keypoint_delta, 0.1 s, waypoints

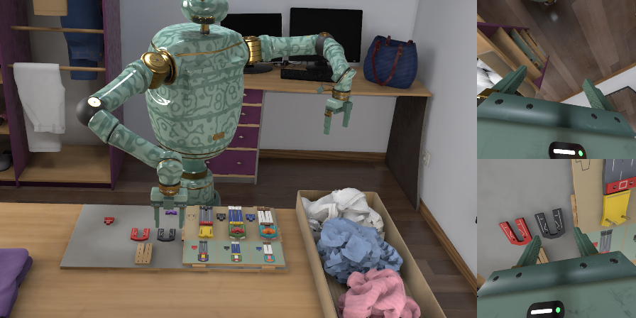R -167 977 1521, 0 100 -1, 100 0 5, 64. L 421 803 1985, 0 100 0, 71 0 71, 110. Base. Camera 1042, 2 43 90, 100 -6 0

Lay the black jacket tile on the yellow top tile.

R493513501498501500498501500 L501500500 B500500500
